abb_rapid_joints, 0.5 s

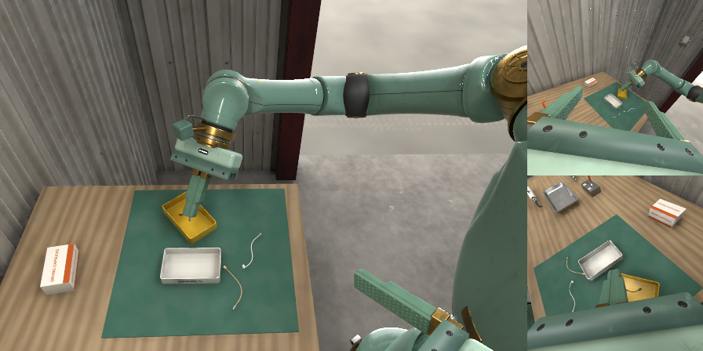R joints 57 40 -36 86 -121 84 -64, 610 -201 69, 31 64 -70, 90 -44 0, 0. L joints 58 48 -25 143 84 -76 -134, 450 99 300, 62 -73 -29, -77 -63 -5, 110. Torso joints 274. Camera 518 226 633, -5 -67 -74, -100 4 3
T_ROB_R: MoveAbsJ [56.6,40.3,-35.6,86.5,-120.9,84.4,-64.0], vmax, fine, tool0;
T_ROB_R: g_MoveTo 0.0;
T_ROB_L: MoveAbsJ [58.3,48.1,-25.0,143.3,84.1,-75.5,-134.4], vmax, fine, tool0;
T_ROB_L: g_MoveTo 110.0;
Set_torso [273.7];

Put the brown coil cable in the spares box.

T_ROB_R: MoveAbsJ [60.7,40.5,-35.6,90.2,-124.0,88.5,-57.4], vmax, fine, tool0;
T_ROB_L: MoveAbsJ [58.2,48.0,-25.0,143.3,84.1,-75.5,-134.5], vmax, fine, tool0;
